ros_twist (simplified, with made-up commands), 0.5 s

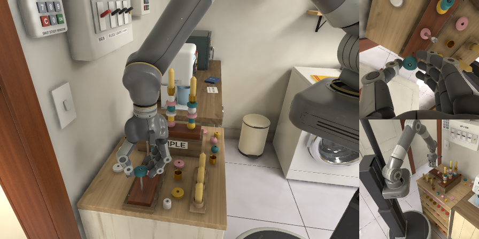R 393 454 124, 0 1 -100, -35 -94 -1, 36, tips 0 -54 177, 30 2 172, 0 5 174, -30 2 172. Base. Camera -44 728 564, 65 -59 -48, -66 -75 2

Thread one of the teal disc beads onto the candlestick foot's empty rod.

twist: {linear: {x: 0.001, y: 0.000, z: -0.126}, angular: {x: 0.00, y: 0.00, z: 0.00}}
gripper: {position: 0.022}
thumb: {thumb_x: 0.000, thumb_y: 0.000, thumb_z: 0.000}
index: {index_x: 0.000, index_y: 0.000, index_z: 0.000}
middle: {middle_x: 0.000, middle_y: 0.000, middle_z: 0.000}
ring: {ring_x: 0.000, ring_y: 0.000, ring_z: 0.000}
cmd_vel: {linear: {x: 0.000, y: 0.000}, angular: {z: 0.000}}
